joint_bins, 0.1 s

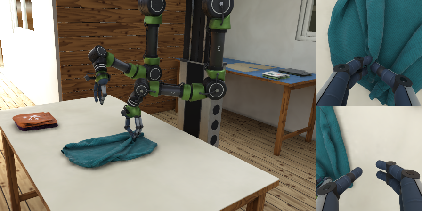R joints 10 -7 123 42 -106 105, 427 -206 173, 9 -1 -100, -18 -98 -1, 26, tips 0 -22 145, 12 21 146, -12 21 146. L joints -38 -8 104 8 -71 139, 378 19 43, 9 29 -95, 28 -93 -26, 0, tips 0 9 145, 12 -2 147, -12 -3 146. Torso joints 711. Base. Camera 1194 1069 609, -65 -70 -30, -74 67 3

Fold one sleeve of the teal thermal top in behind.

128 128 128 128 128 128 54 128 128 128 128 128 128 128 128 128 127 128 128 128 127 127 0 128 128 128 128 128 128 128 128 128 128 128 128 128
